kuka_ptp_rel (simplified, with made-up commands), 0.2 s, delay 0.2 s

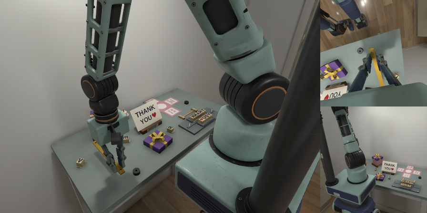R joints -58 28 -25 132 28 25 12, 314 204 894, 0 -1 -100, 2 100 -1, 17. Torso joints 402. Base. Camera -98 383 1358, 63 -58 -51, -69 -73 -3

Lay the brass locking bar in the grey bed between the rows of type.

PTP_REL {A1 -2.70, A2 -6.71, A3 -7.98, A4 1.66, A5 -6.67, A6 4.69, A7 8.40}
GRIP(0.0)
